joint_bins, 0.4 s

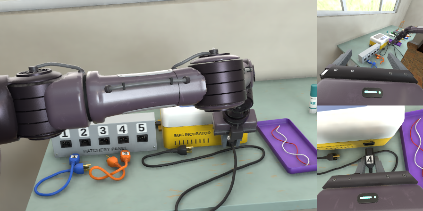R joints 78 100 -99 76 -43 12 -98, 394 -701 40, 44 -9 -89, -20 -98 0, 26. L joints 47 37 -31 140 -60 -24 -84, 403 -59 344, 45 -85 -27, -88 -47 1, 110. Torso joints 682. Camera -641 -266 686, 88 -20 -42, -25 -97 -6

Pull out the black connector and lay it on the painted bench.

142 135 115 131 127 128 123 0 128 128 128 128 128 128 129 255 128
